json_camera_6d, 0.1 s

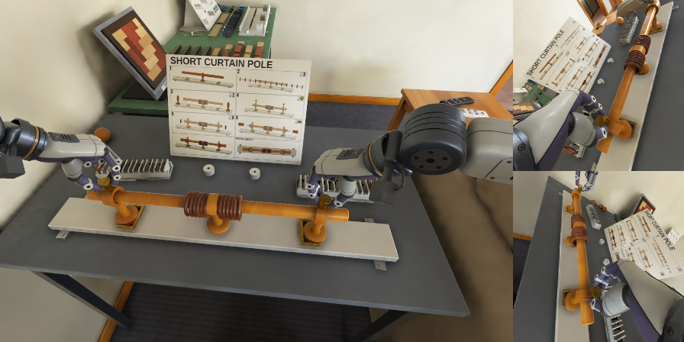R 140 56 506, 1 69 72, -78 -45 44, 17, tips 15 31 124, 24 64 125, 6 62 125, -10 40 59, -21 40 53. L -327 23 537, -1 69 73, -71 51 -48, 18, tips 16 -30 124, 23 -63 125, 6 -62 125, -10 -41 58, -21 -39 53. Base. Camera 559, 0 -69 -72
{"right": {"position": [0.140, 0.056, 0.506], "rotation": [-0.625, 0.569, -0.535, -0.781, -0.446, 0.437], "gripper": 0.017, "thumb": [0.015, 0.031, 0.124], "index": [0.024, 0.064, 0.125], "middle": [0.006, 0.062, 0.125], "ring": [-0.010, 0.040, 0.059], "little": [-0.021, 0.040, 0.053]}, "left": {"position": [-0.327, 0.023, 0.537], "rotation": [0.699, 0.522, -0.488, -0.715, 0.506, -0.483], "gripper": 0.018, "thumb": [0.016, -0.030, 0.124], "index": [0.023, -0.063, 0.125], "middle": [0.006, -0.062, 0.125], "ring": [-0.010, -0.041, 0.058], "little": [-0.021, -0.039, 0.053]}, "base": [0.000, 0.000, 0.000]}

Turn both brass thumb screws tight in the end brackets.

{"right": {"position": [0.139, 0.056, 0.506], "rotation": [-0.880, 0.343, -0.329, -0.475, -0.635, 0.609], "gripper": 0.003, "thumb": [0.017, 0.043, 0.121], "index": [0.023, 0.058, 0.124], "middle": [0.006, 0.058, 0.123], "ring": [-0.010, 0.041, 0.057], "little": [-0.021, 0.041, 0.052]}, "left": {"position": [-0.327, 0.022, 0.537], "rotation": [0.356, 0.681, -0.639, -0.934, 0.258, -0.246], "gripper": 0.003, "thumb": [0.015, -0.038, 0.121], "index": [0.022, -0.057, 0.123], "middle": [0.006, -0.057, 0.123], "ring": [-0.010, -0.041, 0.057], "little": [-0.021, -0.040, 0.052]}, "base": [0.000, 0.000, 0.000]}
